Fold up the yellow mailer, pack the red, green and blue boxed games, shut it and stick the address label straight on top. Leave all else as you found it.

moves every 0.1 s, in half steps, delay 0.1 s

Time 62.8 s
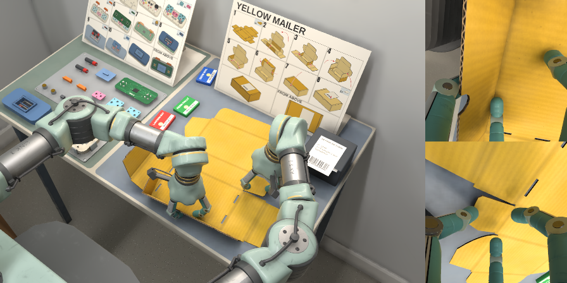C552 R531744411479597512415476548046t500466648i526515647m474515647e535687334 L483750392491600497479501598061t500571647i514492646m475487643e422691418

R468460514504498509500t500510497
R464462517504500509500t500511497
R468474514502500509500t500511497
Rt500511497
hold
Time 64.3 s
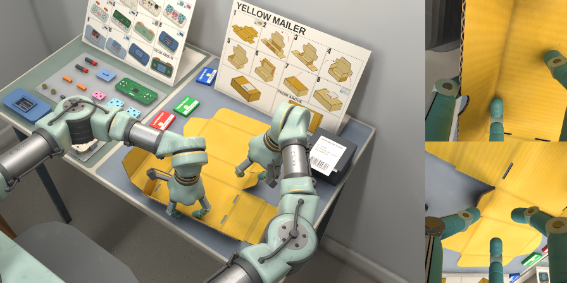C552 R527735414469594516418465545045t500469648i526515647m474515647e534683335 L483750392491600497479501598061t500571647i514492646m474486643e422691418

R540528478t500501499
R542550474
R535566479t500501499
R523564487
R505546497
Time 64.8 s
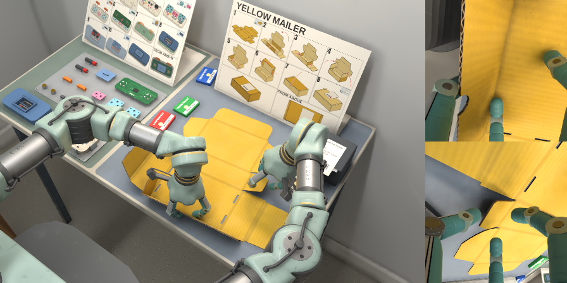C552 R535743410467593518418462544044t500470647i526515647m474515647e536688331 L483750392491600497479501598061t500570647i514491646m474486643e422691418

R489522504
R475504511
R466496517
R457476521
R452454522
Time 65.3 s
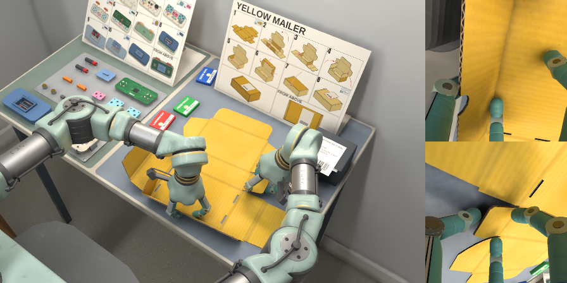C552 R532748412467593517418463544044t500470647i526515647m474515647e535691332 L483750392491600497479501598061t500570647i514491646m474486643e422691418

R447444527500506500500e485482521
R442452530500512500500e483490521
R446472531500524500500
R452486531500534500500
R461502528500542500500t500502499
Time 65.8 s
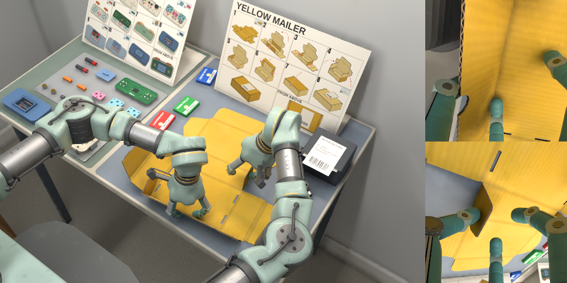C552 R521739418469593520423463551045t500469647i526515647m474515647e533688336 L483750392491600497479501598061t500570647i514491646m474486643e422691418

R463510527502546500500
R470518524502548500500
R473524521502546500500
R478532518500540502500t500502500
R481538514500532502500
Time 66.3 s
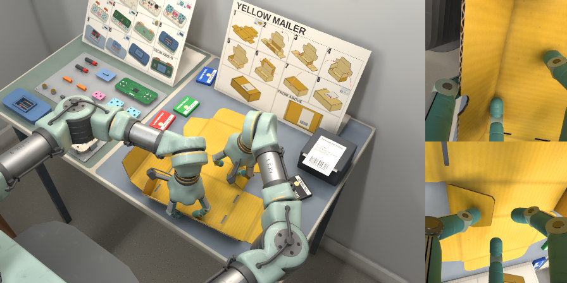C552 R514742424478593530445463575044t500470646i526515647m474515647e532693336 L483750392491600497479501598061t500570647i514491646m474486643e422691418

R488530510500520500500
hold
R498506502 L491520492484502499500
R498504500500498500500t500499500 L491516494479502493500
R508486491500482502500t500498501 L489512496474502488500e462550514
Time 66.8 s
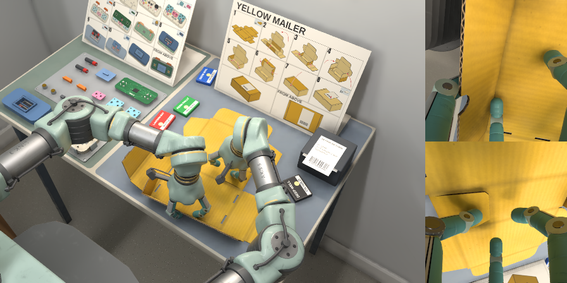C552 R513746426482593533454463581042t500472646i526515647m474515647e531697337 L483750392492600496479503598064t500571647i514491646m472485644e422691418

R518464483500462500500 L490510498472502488500
R533454472500446500500t500497501 L492510500473496490500i499501500m509506500
R538462467500440500500 L495514503479490493500i498503500m513511500
R538480465500442500500t500499500 L497516505481486494500i497504500m513511500
R533492472500448500500 L498516510483482494500i495504499m506505500
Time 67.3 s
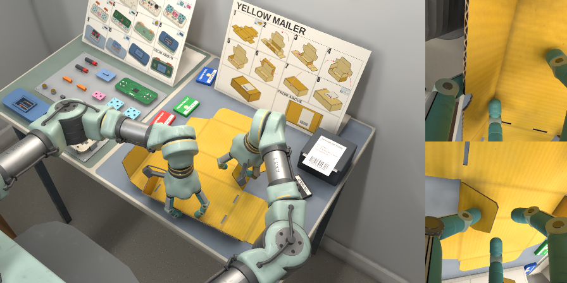C552 R518740421472593525431463562044t500470647i526515647m474515647e532691336 L483748392501599487477513596066t500573646i515492648m472483647e416696421

R526498483496456491500 L497516512482480496500i493504497
R520500494490462479500 L497516512482480496500i491503495
R515500499486464470500 L497518512482480496500
R512500501484466468500 L497518512483480494500
R512502501486468472500 L496518509485482495500
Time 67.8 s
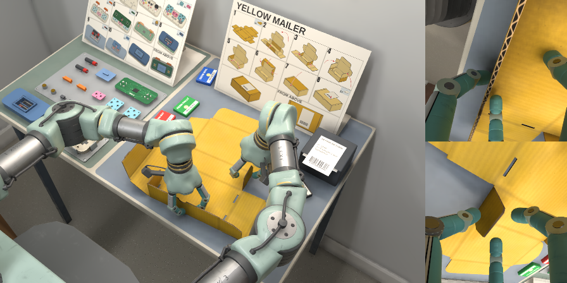C552 R524740417477597510411475538044t500470647i526515647m474515647e530685340 L485747394506599484466517593060t500570647i514493647m476486647e414698422

R512506501489474475500
R508506500493482484500 Li497500499
L491520502486496499500i495500498
Li492500497
Li489501495
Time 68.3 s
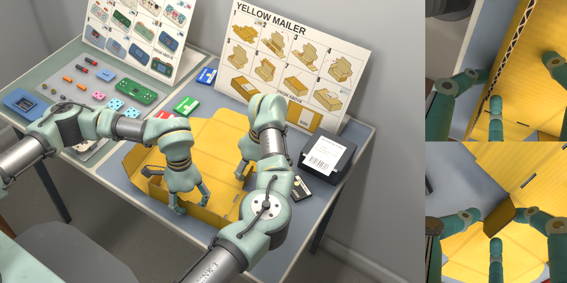C552 R527741417490599502404490524044t500470647i526515647m474515647e524680346 L485747394508598484463518591061t500569647i516491648m476486647e413699422

Li487503494
Li486505493
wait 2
R494500501
L493522503
hold
R498498500
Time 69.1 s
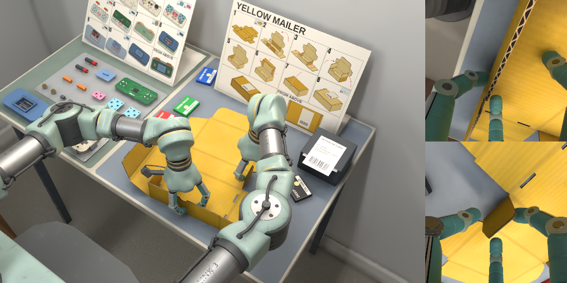C552 R526741417490599502404490524044t500470647i526515647m474515647e524680346 L485747394508598483463519591060t500569647i514490647m476486647e413699422

hold
hold
Rt500515501i515509501m509495502
Ri521512502m514492497
Rt500516500i521512502m515492497
Rt500516497i521512499m516491494
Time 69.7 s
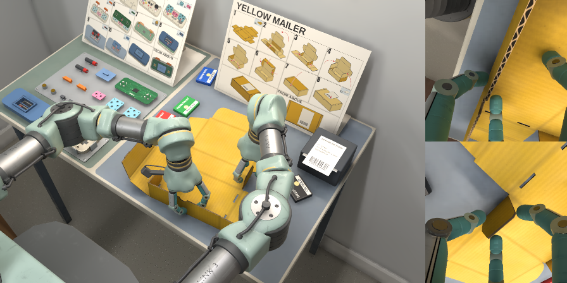C552 R526741417490599502404490524041t500480648i537521648m480511648e524680346 L485747394508598483463518591060t500569647i514490647m476486647e413699422

Ri521512497m514492494
Ri521512495m513492494
Rt500508496i521512493m514491492
Rt500511494i517510494m513490492
Rt500514491i513507495
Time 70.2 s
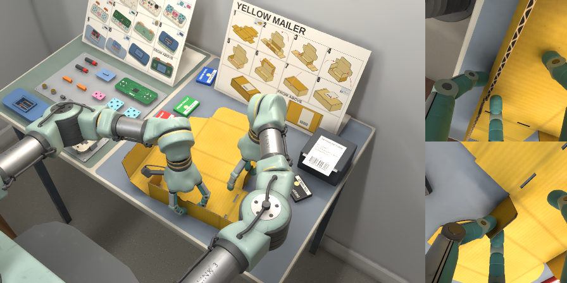C552 R526741417490599502404490524047t500492647i568539645m494505643e524680346 L485747394508598483463518591060t500569647i514490647m476486647e413699422

Rt500516489i509505496
Rt500517488i508505495
Rt500518489i508505496
hold
hold
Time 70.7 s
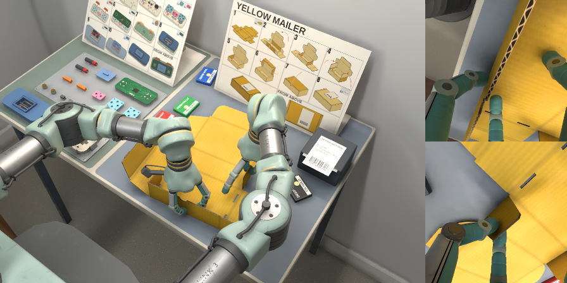C552 R526741417490599502404490524058t500495644i585549637m496508643e524680346 L485747394508598483463518591060t500569647i514490647m476486647e413699422

hold
R495494497502500500500
R493488492504498501500
R490486488505498503500
R489484483505498505500
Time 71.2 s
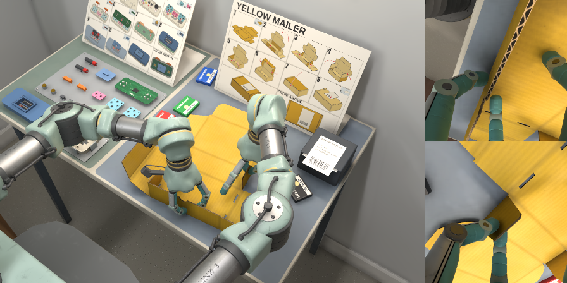C552 R526741416490599503404489524061t500496645i588551636m496509644e526680345 L485747394508598483463518591060t500569647i514490647m476486647e413699422

R488484481505500505500
R486484479503500507500
R485484476500500508500
R484486472498498510500
R482488471496498511500
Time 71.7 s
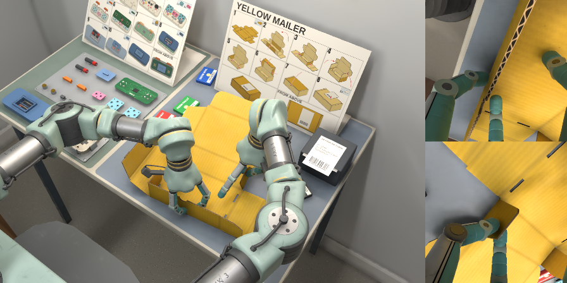C552 R524738413486599506404485523061t500496644i588551636m495509645e531680339 L485747394508598483463518591060t500569647i514490647m476486647e413699422

R482490470493498513500
R481492467493498513500
R479496465495498513500
R477502462496498511500 Li499503500
R477508462496498509500 Li498505499
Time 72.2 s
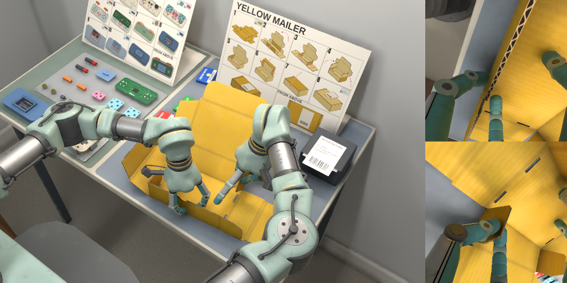C552 R521737406477597502405477522061t500497644i588551636m495509645e535681334 L485747394508598483463518591060t500569647i514490647m476486647e413699422

R477514462 Li495506498
R479520467 Li490508496
R482522470504502499500 Li486509494
R483522474509502496500 Li482509492
R488520481510502494500
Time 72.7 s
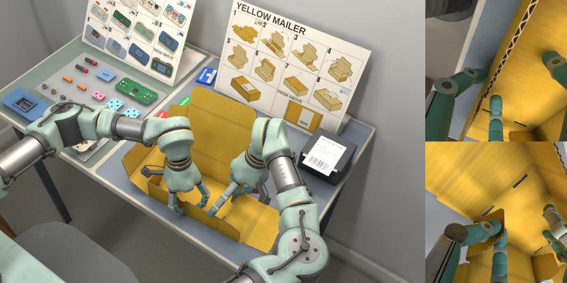C552 R517741399474597502406474522061t500498643i588551636m494510646e539685328 L485747394508598483462519591062t500569647i518491648m476486647e413699422

R490516490509502496500
R493512494507502497500
R495512497504502499500
R498512498
R498510500 L495522505
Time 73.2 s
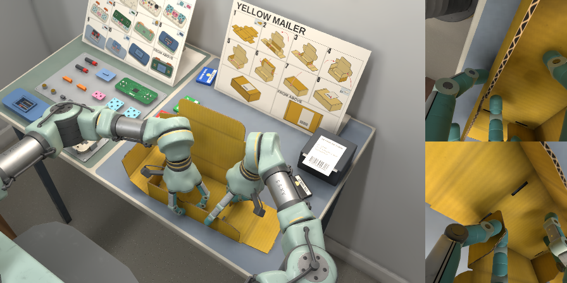C552 R515743396477597510405476522060t500499643i588551636m495511646e542688322 L485747394508598483463519591062t500570647i517492648m476486647e413699422

hold
R498508502
hold
hold
hold
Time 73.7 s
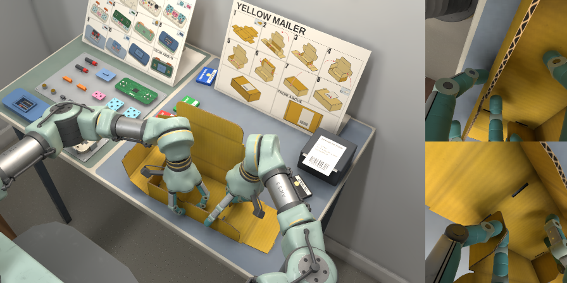C552 R515744396477597510405476522060t500500642i588551636m495512645e542689322 L485747394508598483463519591062t500570647i517492648m476486647e413699422

L495508505t500502500i497500499
L495496505t500501500i499500500
L495482505i501500500m499500500
L496468501t500503500i501500500m498499500
L496446499t500504499i502499499m496498500
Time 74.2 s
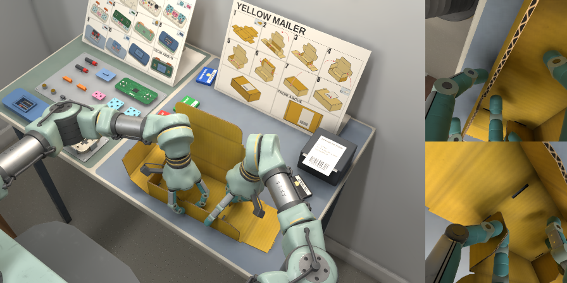C552 R515745397477597510406475522061t500501642i588551636m496512645e542689322 L484746395508598480462522590063t500571647i518491649m476486647e412699422

R498502498500500498500 L498434498t500505499i504498499m496497500
L498448498t500507499i516491499m483490500
L498472498t500511500i528483499m472484500
Lt500505501i532481499
Lt500500501i524485499
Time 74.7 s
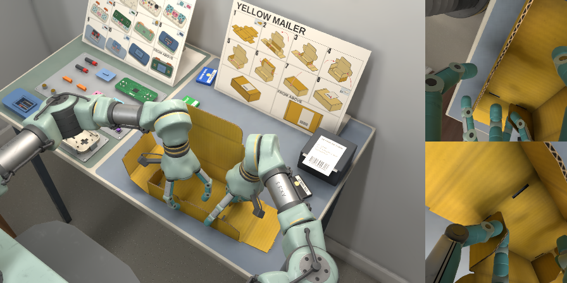C552 R515744397478597510405476522061t500501642i588551636m495512645e542689321 L485736394509597478461524589102t500582646i537480648m455474648e412694423

Lt500494500i513492499
Lt500493500
Lt500493499m500500499
Lt500493500
L496498501t500494500
Lt500494500
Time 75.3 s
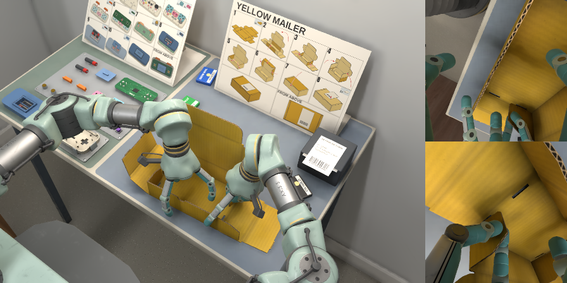C552 R515744397478597510405476522061t500501642i588551636m495512645e542689321 L485736394509597478461524589116t500573647i555469647m446469647e412694423

Lt500493500
Lt500494500
hold
hold
R498506498 L470462514497488493500t500493500i494503500m508505500
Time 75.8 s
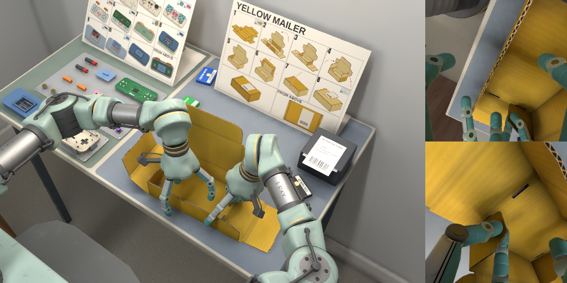C552 R515744397478597510405476522061t500501642i588551636m495512645e542689321 L484736395509597478461524589110t500563647i555469647m446469646e412694423

R498508498 L444426531492478488500t500489500i490505500m511506500
R497510497 L421400544489468483500i490505500m511506500
R496512499t500493504i502500499 L416404549487468483500t500493500i490506500m511506500
Rt500488506i502500498 L415428563489468483500t500496500i490506500m511506500
Rt500485507i502500498 L416454578489468483500t500495500i490506500m510506500
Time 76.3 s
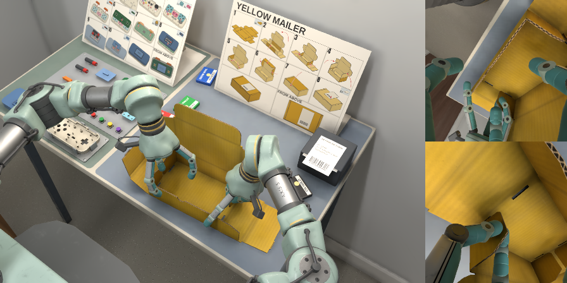C552 R515745396478597510405476522062t500499642i590552635m496512645e542689321 L473722401521595475450532580086t500552647i544474647m458475646e397691430

L415478592489468483500t500494500i490506500m510506500
Rt500504499i498499501 L413490600487468483500t500489500i489506500m510506500
Rt500518492i495498504 L411500601487468483500t500488500i490506500m504503500e378536494
L409510597490468481500t500488500i495503500m504502500e383542485
Rt500514493i497499503 L413536581489468483500t500497499i495503498m504503499
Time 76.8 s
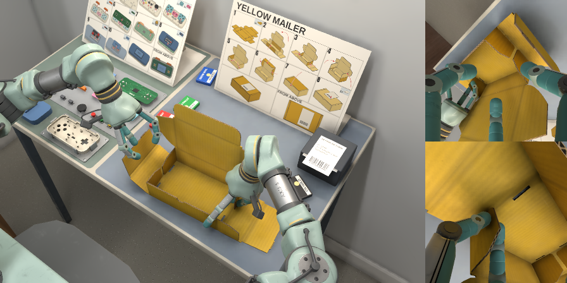C552 R515746397478597510405476522066t500485649i592552632m501502640e542690321 L455716422540588475437546562055t500540647i529483647m472484646e369695432

Rt500519489i496498504 L419554564491470484500t500487496i482511492m519511493
Rt500525484i495497505 L443548537494478490500t500497500i498501500m501501500
Rt500529480i493495507 Lt500487497i486508495m513507495
Rt500530478i492494508 Lt500501502i509495503m491495503
Rt500529477i489493509 L503498497500500500500
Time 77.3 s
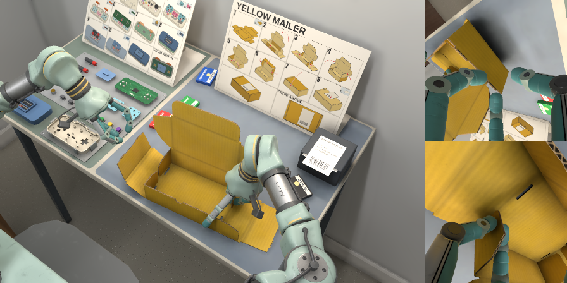C552 R515746396478597509405476522065t500494645i592553633m502508641e542690321 L440724435553582479432557546031t500528645i518489644m481489644e348705427

Lt500505502
Li505497502
L500498498
hold
hold
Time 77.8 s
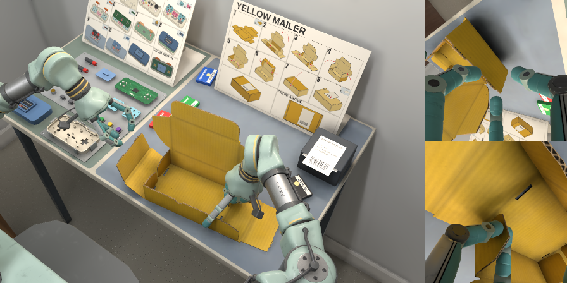C552 R515746396477597509406476522064t500501641i590552634m499514643e542689321 L440725435553582479432557546044t500530646i526485647m474485646e348705427

Rt500498501i495497505m502484497
Rt500501499i509505491m508478489
Rt500503497i511506488
Rt500509493i507504492m508480489
Rt500515489i503502496
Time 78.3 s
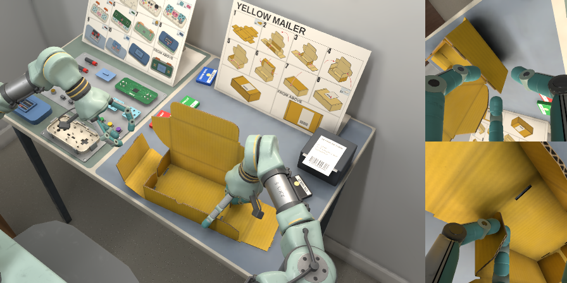C552 R515746396477597509405476522067t500497643i596556629m500511642e542689321 L440725435553582479432557546044t500530646i526485647m474485646e348705427

Rt500519485m507480489
Rt500524481
hold
hold
hold
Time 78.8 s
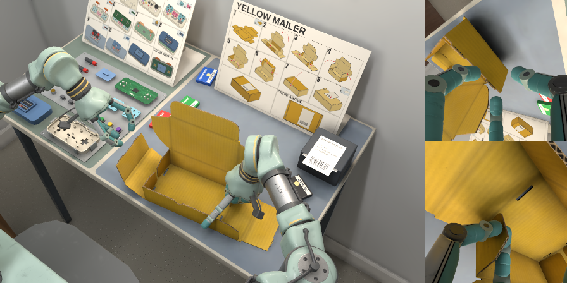C552 R515746396478597510405476522069t500501640i598557627m500513642e542690321 L440725435553582479432557546044t500530646i526485647m474485646e348705427

L481516475500492500500
L466540458500486500500
L468572460500486500500
L487586475
L518566481
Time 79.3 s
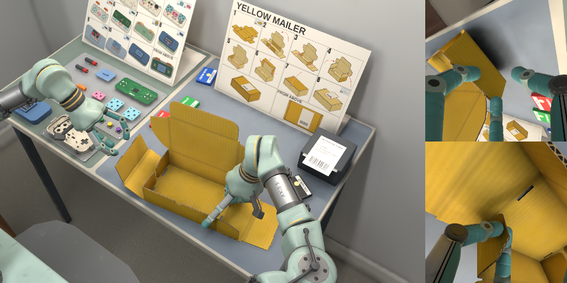C552 R515746396478597510405476522070t500501640i598557627m500514642e542690321 L436731430555582482429556542044t500530646i526485647m474485646e341709423

L542530476
L557490471500500498500
L562468468
L563458466499500496500
L563462466
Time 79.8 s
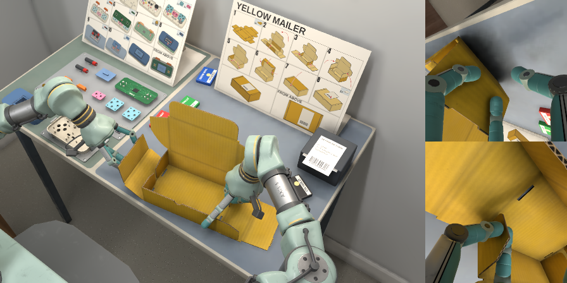C552 R515746396477597510405476522070t500502640i598557627m500514642e542690321 L444737425555581482429557541044t500530646i526485647m474485646e347715423

L565472465497502495500
L567484465497502493500i500499500
L564498467
L558508470500498500500i500498500
L544518477506498511500
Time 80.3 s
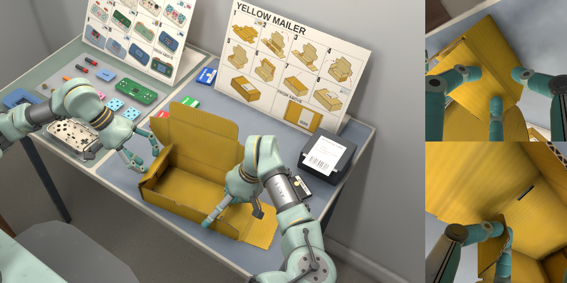C552 R515746396478597510405476522070t500502640i598557627m500514642e542690321 L459732418558579480432560541043t500530646i526486646m474485646e361716425

L530524482510498521500
L517522489510498519500i503497501
Li504499502
L498506498503498505500
Li504501502
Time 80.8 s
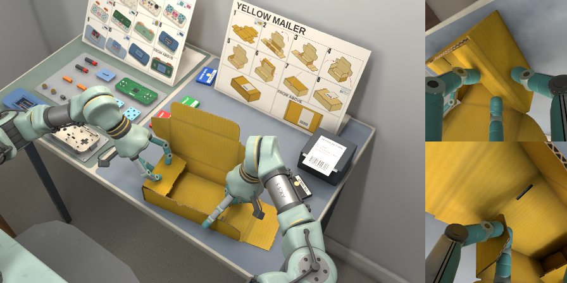C552 R515746396477597510405476522070t500502640i598557627m500514642e542690321 L465736415550585485426552543044t500530646i524483646m474485646e371714427

Li504502501
Li504503501
L498502498502500502500i504504501
L501506496506498510500
L504512493510496521500i503504500
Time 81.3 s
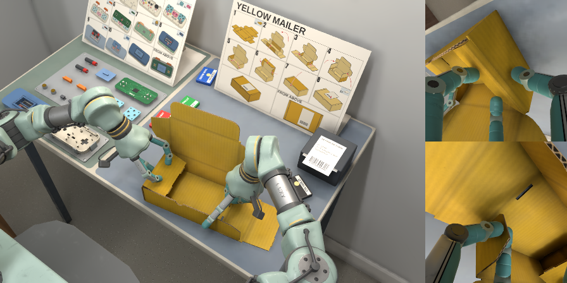C552 R515746396477597510405476522070t500502640i598556627m500514642e542690321 L465736415550586486425551542045t500530646i526483647m474485646e372714427

L506516493513496527500i503504500
L506520493512496529500
L505522495510496531500
L505522497508498530500i501502500
L504520499505498532500i500502500
